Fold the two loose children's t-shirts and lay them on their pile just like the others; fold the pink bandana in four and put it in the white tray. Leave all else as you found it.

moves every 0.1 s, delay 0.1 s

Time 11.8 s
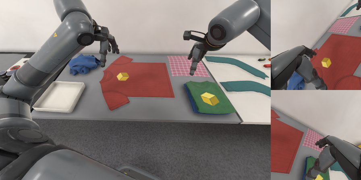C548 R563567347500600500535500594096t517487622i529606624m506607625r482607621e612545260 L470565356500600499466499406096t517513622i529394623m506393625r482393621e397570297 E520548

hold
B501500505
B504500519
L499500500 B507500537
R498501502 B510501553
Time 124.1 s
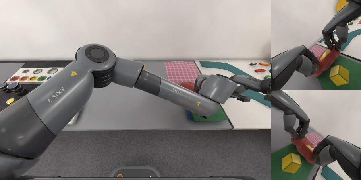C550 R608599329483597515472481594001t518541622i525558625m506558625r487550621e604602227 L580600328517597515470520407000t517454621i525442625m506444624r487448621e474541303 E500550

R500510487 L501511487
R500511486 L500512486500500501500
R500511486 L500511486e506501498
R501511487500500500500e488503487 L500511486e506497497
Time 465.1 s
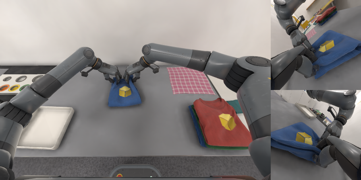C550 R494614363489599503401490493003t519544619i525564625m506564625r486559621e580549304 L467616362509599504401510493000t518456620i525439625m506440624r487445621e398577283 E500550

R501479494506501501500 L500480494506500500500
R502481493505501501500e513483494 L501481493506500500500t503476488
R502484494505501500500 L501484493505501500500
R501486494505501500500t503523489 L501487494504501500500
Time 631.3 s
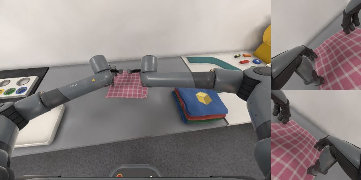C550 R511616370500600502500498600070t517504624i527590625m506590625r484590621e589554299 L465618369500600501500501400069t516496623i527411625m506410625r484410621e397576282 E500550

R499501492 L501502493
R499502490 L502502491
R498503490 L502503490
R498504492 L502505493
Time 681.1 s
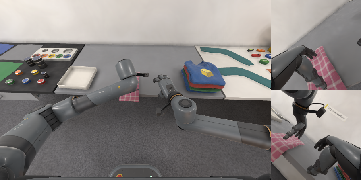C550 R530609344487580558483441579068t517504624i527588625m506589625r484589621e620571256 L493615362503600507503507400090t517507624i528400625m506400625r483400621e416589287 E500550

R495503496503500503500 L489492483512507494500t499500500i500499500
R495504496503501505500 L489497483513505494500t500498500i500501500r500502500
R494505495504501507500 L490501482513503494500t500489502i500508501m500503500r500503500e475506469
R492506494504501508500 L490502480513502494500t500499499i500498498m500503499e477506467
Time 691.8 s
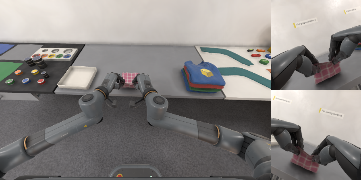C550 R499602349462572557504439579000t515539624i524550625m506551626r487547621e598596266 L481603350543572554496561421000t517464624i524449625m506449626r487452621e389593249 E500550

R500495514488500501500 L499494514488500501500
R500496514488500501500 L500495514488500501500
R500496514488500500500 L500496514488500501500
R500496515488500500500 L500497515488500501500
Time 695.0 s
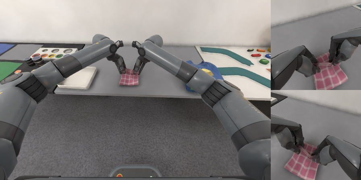C550 R499610381457583465504541591000t515540624i524550625m506551627r487547621e572571302 L481612382539584461496460409000t516464624i524449625m506449626r487452621e413561300 E500550

R501501506 L500502504
R500503506 L500502505
R500504507 L500503505501500500500
R500504507501500500500 L500504504
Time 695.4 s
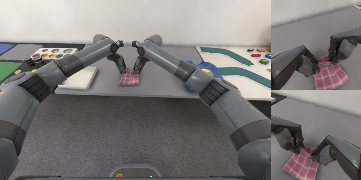C550 R499611384458584465504540592000t515540624i524550625m506551627r487547621e570570303 L481612384539584462496460408000t516464624i524449625m506449626r487452621e415561301 E500550

R500504506 L500505504
R500504505502500500500 L500506503501500500500
R500505505 L501506502502500500500
R500506503502500500500 L500506502502500500500
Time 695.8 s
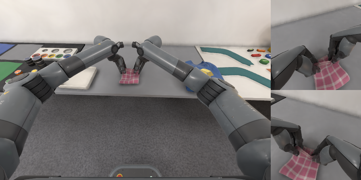C550 R499613387458585467504538592000t515540624i524550625m506551627r487547621e568570303 L481615386539584463496461408000t516464624i524449625m506449626r487452621e417562301 E500550

R500505502 L500505502502500500500
R500504502502500500500 L500504501502500500500
R500503501 L501503500
hold
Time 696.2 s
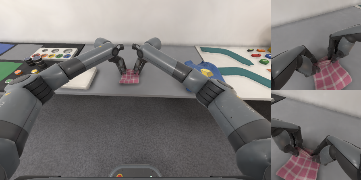C550 R499615388458585469504536593000t515540624i524550625m506551627r487547621e567571303 L482617387539585465496464407000t516464624i524449625m506449626r487452621e417563301 E500550

hold
hold
R501500501501501500500t506534483i498480490m500487493r500501500 L500500500502500499500t505465483i498521490m500512493r500499500
R501500501503501500500t504522491i499488495m500492495r500503500 L499500501504500499500t503476491i499512495m500506495r500497500
R501500502506500500500t502502498i500503499m500504498r499511501 L499500502505499500500t501495498i500496500m500494499r499492500
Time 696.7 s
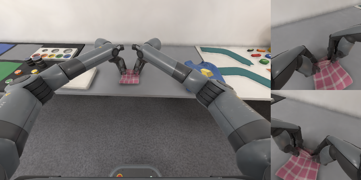C550 R499616388458586469504535593000t515540624i524550625m506551627r487547621e568571303 L482617387539585466496464407000t516464624i524449625m506449626r487452621e416564300 E500550

R501500503507500500500t502501500i500503500m500501498r500505500 L500499502507499500500t500496500i500497500m500497499r499494500
R501500503507500500500t502495499i501508499m500506498r499508500 L500499502508500499500t500503500i501491500m500492499r499492500
R500500502508500500500t502497500i500505499m500503499r500501499 L499499502508500499500t500501500i500495499m500497499r500497500
R500500502508500500500t501492500i501509499m500508500r499507499 L500499502508500499500t500507499i501492498m500493499r499493500e491500495
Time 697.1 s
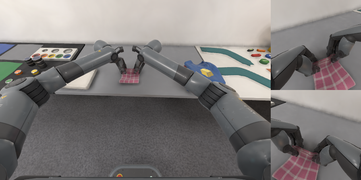C550 R500616390458588478505526596000t516539624i524555625m506554625r487555621e570573301 L481617388540588475496474403001t517462624i524444625m506444625r487445621e413565298 E500550

R500499503508500499500t500497500i500503500m500503500r500503500 L500500502508500500500t500502500i500499500m500499500r500498500
R500500502508500499500t500493500i501506501m500507500r499508500 L500500502508500500500t500506500i500495500m500495500r499493500
R500500502508500500500t500497500i500502501m500503500r500504500 L500500502508500499500r500496500
R500499502508500500500t500492500i501507500m500508500r499508500 L500499503508500499500t500509500i501492500m500492500r499491500
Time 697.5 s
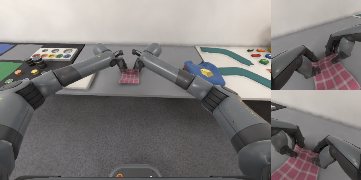C550 R500616391459591489505514599012t517533623i525561624m506561624r486561621e573576299 L482617389540590486496486401011t517467624i525439625m506439624r486440621e409566296 E500550

R500499502507500500500t500498500i500502500m500502500r500502500 L501499503507500500500t500502500i500499500m500498500r500498500
R500500502507500500500t500493500i501507500m500507500r499506500 L500500502507500500500t500506500i500495500m500495500r499494500
R500499502507500500500t500498500i500502500m500502500r500502500 L500499502507500499500t500502500i500498500m500498500r500498500
R500499502507500500500t500492500i501507500m500507500r499507500 L500499503507500500500t500508500i501492500m500492500r499493500
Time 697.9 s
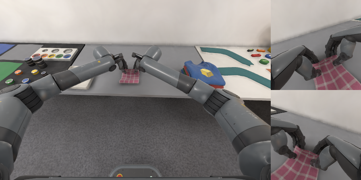C550 R500616393460591500505502600023t517527623i525567625m506567624r486567621e575578297 L482617391541591496496498400022t517473624i525434624m506433624r486433621e407569294 E500550

R500498502506500500500t500498500i500502500m500502500r500502500 L500498503506500500500t500502500i500498500m500498500r500499500
R500498502505500500500t500493500i501507500m500507500r499507500e503500499 L501498503505500499500t500506500i501494500m500494500r499494500
R500498502505500500500t500498500i500502500m500502500r500502500 L500499503505500499500t500502500i500499500m500499500r500498500
R500498503504500500500t500493500i501507500m500507500r499507500 L500499503504500500500t500507500i501493500m500493500r499493500
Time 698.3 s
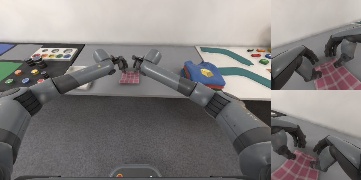C550 R500615394460591508505493600034t517522623i526572625m506572624r485572621e577579296 L482616393541591505496507400033t516478624i526428624m506428624r485428621e406571293 E500550

R500498503502500500500t500498500i500501500m500501500r500502500 L500498504t500502500i500499500m500499500r500498500
R501497503502500500500t500493500i501506500m500506500r499507500 L500497504502500500500t500507500i501494500m500494500r499494500
R501496502t500498500i500502500m500501500r500502500 L500496503t500502500i500499500m500499500r500499500
R502495501t500493500i501506500m500506500r499506500 L499495502501499501500t500507500i501493500m500493500r499493500
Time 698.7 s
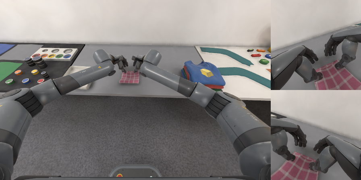C550 R500614395460591512505489599044t517517624i526577625m506577624r485578621e577580296 L482616394541591509496511401043t516483624i526423625m506423624r485423621e407572293 E500550

R502492500499500499500t500498500i500501500m500502500r500501500 L499492501500499502500t500501500i500498500m500498500r500499500
R503490500499500498500t500495500i500504500m500505500r500504500 L499491500499500502500t500506500i501493500m500493500r499494500
R503488500499500498500t500498500i500502500m500502500r500501500 L499489500498500503500t501502500i500498500m500498500r500498500
R504486499t500497500i500503500m500503500r500503500 L498487500498500503500t501506500i501494500m500494500r499494500
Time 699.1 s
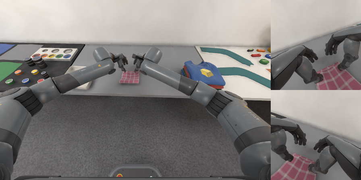C550 R501611396461591512505489599053t517512624i527581625m506582624r484582621e578578297 L481613395539591509496511401053t516488624i527418625m506418624r484418621e407570293 E500550

R504485499498500499500i500502500 L498486501499500503500t500502500i500499500m500499500r500498500
R504487499 L498489500t500504500i500497500m500496500r500496500
R503490499t500499500 L499491500499500501500i500498500m500498500
L499495500
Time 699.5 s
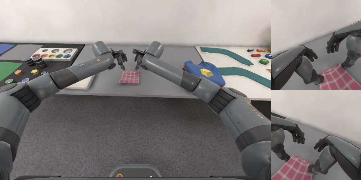C550 R503605395463592510505491599059t517509624i527584625m506585624r484585621e579575298 L480608395536593507496510401061t517492624i527414625m506414624r484414621e407567295 E500550

R500498500
hold
hold
hold
hold
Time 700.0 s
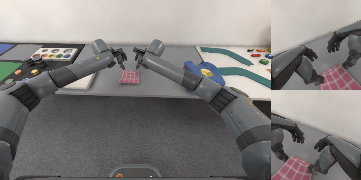C550 R503604395463592510505491600059t517509624i527584625m506585624r484585621e579575298 L480606395535593507496509400065t517494624i527412625m506412624r484412621e407566295 E500550

R500500499500498499500 L499497495502499501500
R500501499500496499500i500501500m500501500 L496494490503499502500e489497494
R500500498501493498500 L493491485504500502500e484496490
R500500497502491498500t500499500r500501500 L492489481506500502500e481498486
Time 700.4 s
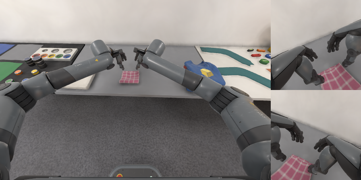C550 R503604395463593508500491600060t517509624i527585625m506585624r484585621e579574298 L479604392533594510497512401065t517494624i527412625m506412624r484412621e404565293 E500550

R500500497502488497500 L490488475507499503500
R499501497501486496500 L489488472508499504500
R499501497502485497500 L491489471509499504500
R499501496502485497500t500499500i500501500m500501500r500501500 L493492471508500504500
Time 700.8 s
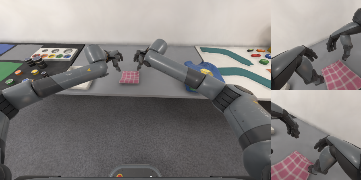C550 R503605393467594504481489597061t517508624i527585625m506585624r484586621e581572298 L474600382529593521497523403065t517494624i527412625m506412624r484412621e395565286 E500550

R499501496502485496500 L496496472508500504500
R498500497502485496500 L498499472508499503500
R497501497502485496500e500490504 L499502472508499502500e489507482
R496500496502484497500t500499500i500501500m500501500r500501500 L500503473509499502500e490507482
